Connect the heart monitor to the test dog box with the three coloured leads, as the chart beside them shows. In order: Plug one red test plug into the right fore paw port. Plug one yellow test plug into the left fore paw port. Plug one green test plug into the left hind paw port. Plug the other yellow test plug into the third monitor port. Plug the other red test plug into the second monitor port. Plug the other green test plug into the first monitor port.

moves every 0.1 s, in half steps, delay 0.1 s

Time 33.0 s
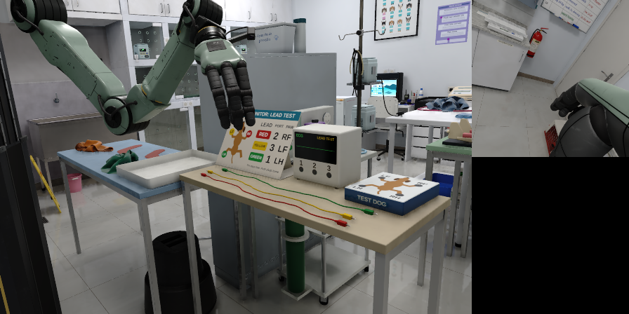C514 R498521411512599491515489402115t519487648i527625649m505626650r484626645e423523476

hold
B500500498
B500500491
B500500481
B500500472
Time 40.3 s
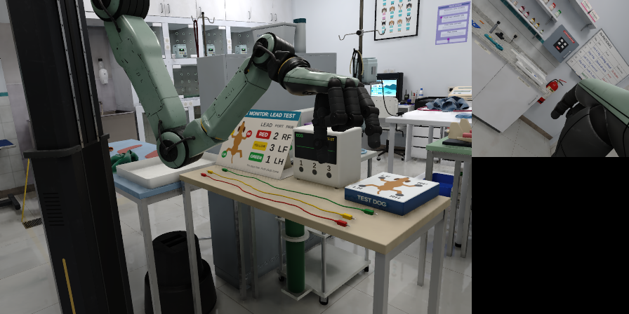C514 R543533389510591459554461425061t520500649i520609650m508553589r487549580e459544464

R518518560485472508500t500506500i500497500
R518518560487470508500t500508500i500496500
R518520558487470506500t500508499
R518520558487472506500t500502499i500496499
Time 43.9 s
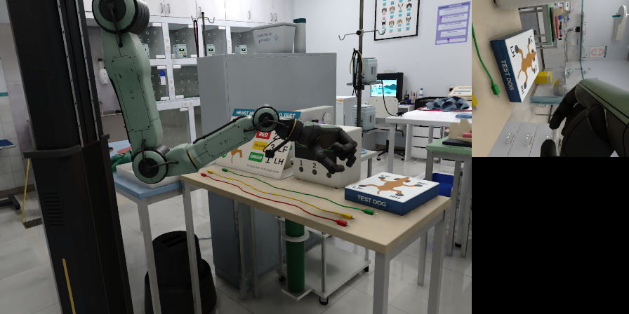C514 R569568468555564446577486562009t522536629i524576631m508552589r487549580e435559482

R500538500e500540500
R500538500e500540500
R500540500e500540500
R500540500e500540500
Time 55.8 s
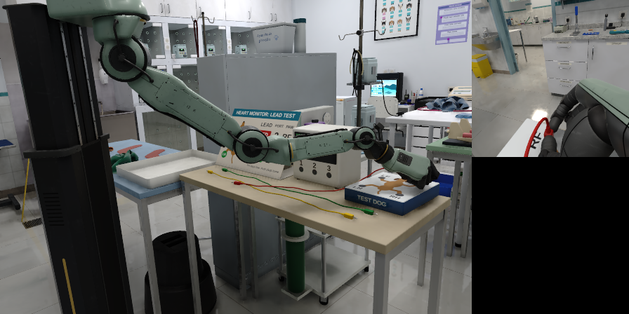C514 R640594510547576546572498431001t524541628i525568631m508554575r486552567e505551492

R502526502
R500526502
R500524500
hold
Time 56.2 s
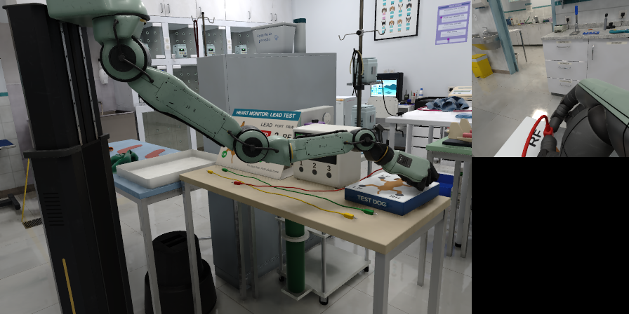C514 R641595510546576546572498431001t525541628i525568631m508554575r486552567e505551492

hold
R500510500t500516492i503484491
R500506500t500506497i501494497
R500506500t501500500i501500500
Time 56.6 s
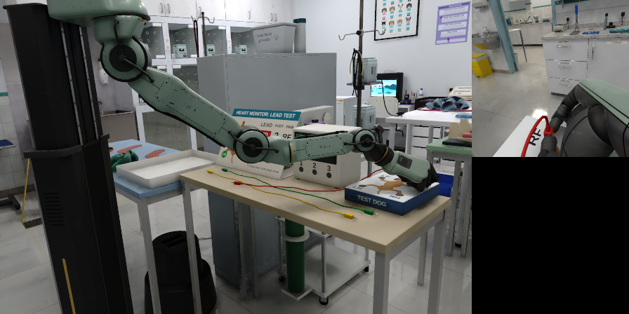C514 R641596510546576546572498431001t524541629i524568631m508554575r486552567e505551492

R500504500t501499500i501501500
R500502500t500499500
R500500500t500499500i500501500
R495494491t499497500i499503500
R485484480t499494500i499508499m500499503r500499503
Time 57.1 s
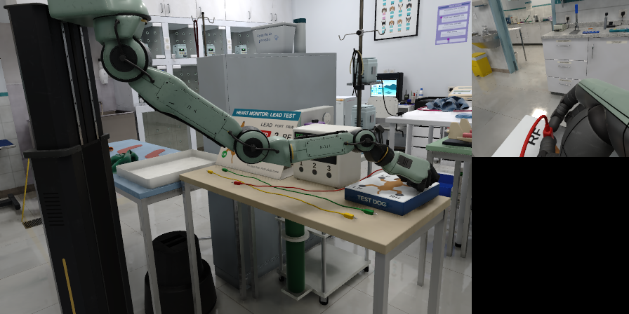C514 R640596510546576546572499431004t525539629i525570631m508554575r486552567e505551492

R478474469t498493500m500499507r501497507
R473468461t498497500i499505500r501497508
R475474467t498501500m500500507r500498508
R483482476t499503500m500500507r500499506
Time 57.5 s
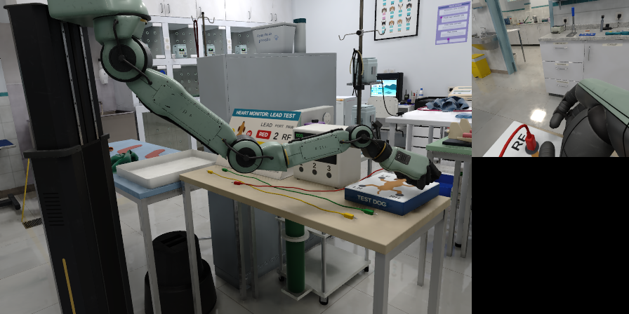C514 R635590503546576546572498430013t523533629i524577630m508553582r487549574e500557489

R492490487m500499506
hold
Rm500500502r500500501
hold
R500500500498500500500
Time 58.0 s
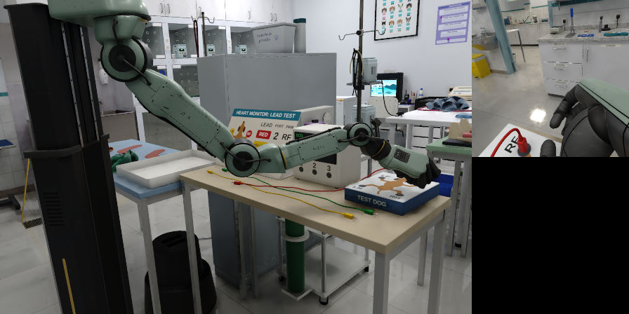C514 R634588500546576546572499431010t522536629i524577631m508552589r487548579e498559487

R494500499494498499500
R488500498490494499500
R477498495482488500500
R467496492474482499500
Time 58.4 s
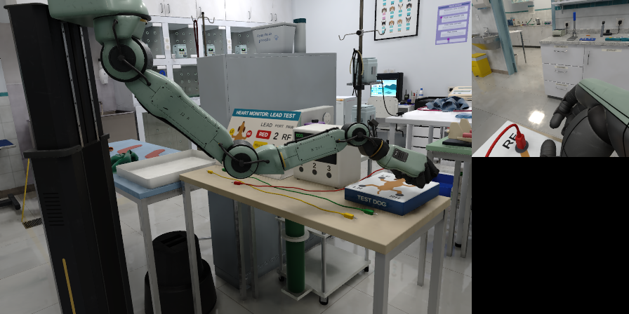C514 R632588500545579543574494433010t522536629i524577631m508553589r487548580e497561487

R460498491471480498500
R460498491469480498500
R460498491467480498500
R458498491467480498500
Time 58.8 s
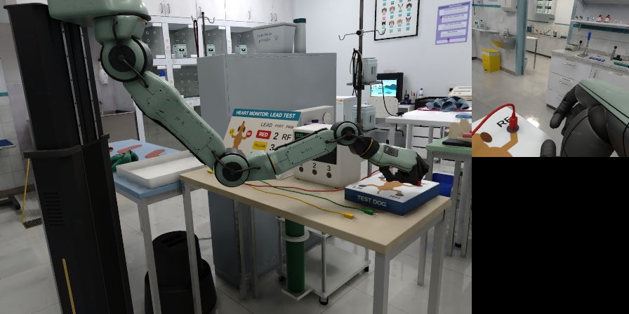C514 R623588497540586530583479448010t522536629i524577631m508553589r487548580e490566487

R458498491469480498500
R458498491469480498500
R458498491468480500500
R458500491468480500500t500499500
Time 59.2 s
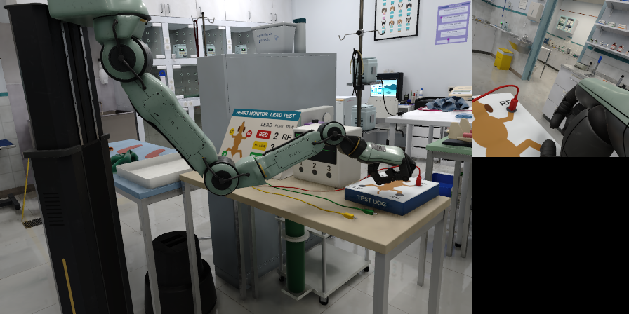C514 R612588494538592511589466471010t522536629i524577631m508553589r487548580e481573486

R458500491469480498500t500501500i500499500
R458500491469480498500
R458500489468480500500t500501500
R458500489468480500500
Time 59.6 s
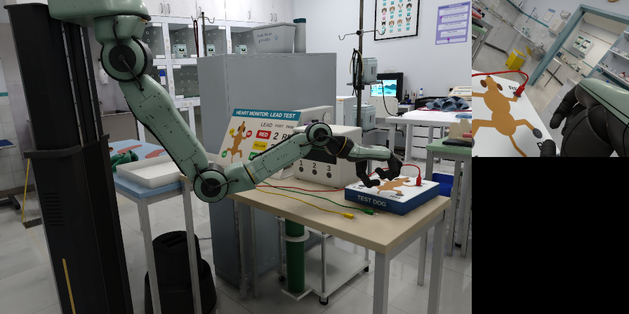C514 R604588492539592497592461491009t522536629i524577631m508553589r487548580e474577486

R458500491469480498500
R458500491469480498500
R457502492468480500500
R457502492468480500500
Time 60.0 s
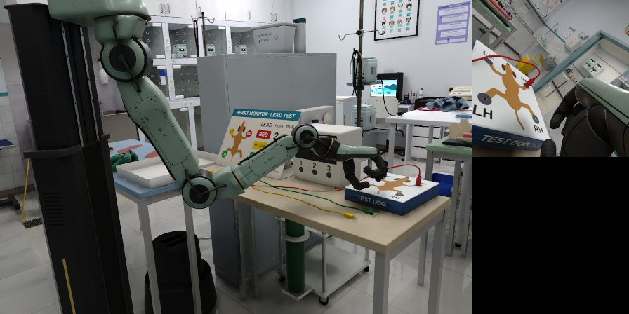C514 R595587489542589480591460515009t522536629i524577631m508553589r487548580e466581486

R458502489467480498500
R458500489467480498500
R456502490470480500500
R456504490470480500500
